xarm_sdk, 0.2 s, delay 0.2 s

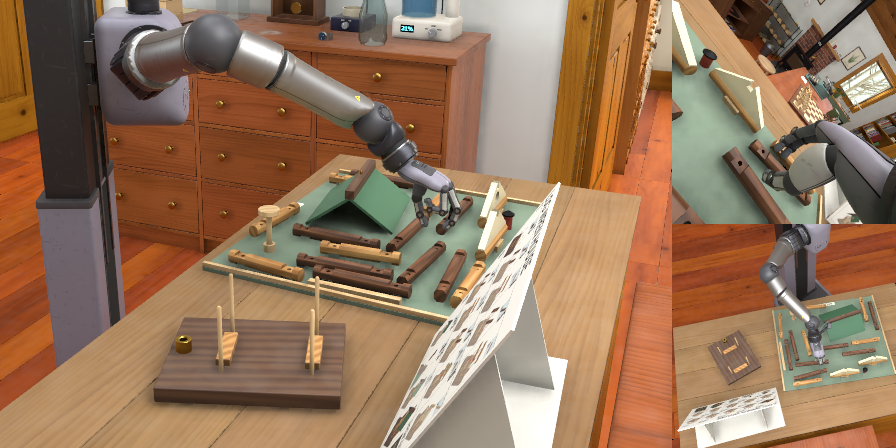R 579 -382 85, 10 -4 -99, 91 -41 11, 26, tips 13 20 105, 20 59 105, 5 59 105, -8 34 56. Base. Camera 311 -1739 643, 7 92 -38, 100 -6 2
arm.set_servo_cartesian([579.0, -382.1, 85.1, 174.0, 0.1, 65.9])
arm.set_gripper_position(278)
arm.move_thumb(12.8, 20.0, 104.7)
arm.move_index(19.7, 58.7, 105.4)
arm.move_middle(5.2, 59.1, 105.1)
arm.move_ring(-8.5, 33.8, 55.7)
base.move(0.0, 0.0, 0.0)

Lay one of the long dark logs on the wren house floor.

arm.set_servo_cartesian([555.7, -412.7, 73.5, 179.8, -0.1, 58.0])
arm.set_gripper_position(284)
arm.move_thumb(12.9, 19.5, 104.8)
arm.move_index(19.7, 58.0, 105.4)
arm.move_middle(5.2, 59.3, 105.1)
arm.move_ring(-8.5, 33.8, 55.8)
base.move(0.0, 0.1, 0.0)
